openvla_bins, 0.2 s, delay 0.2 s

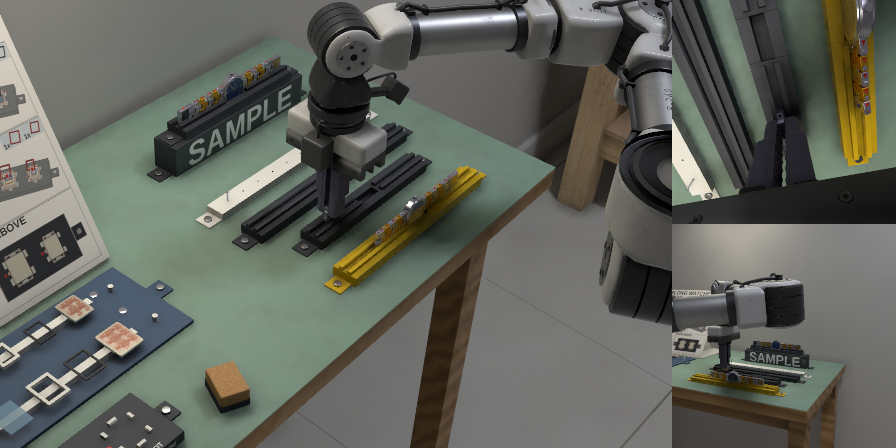R -6 -25 1343, -6 77 64, 78 44 -45, 5. Camera 1688, 7 -78 -63

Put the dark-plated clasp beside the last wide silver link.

139 135 114 128 128 128 0
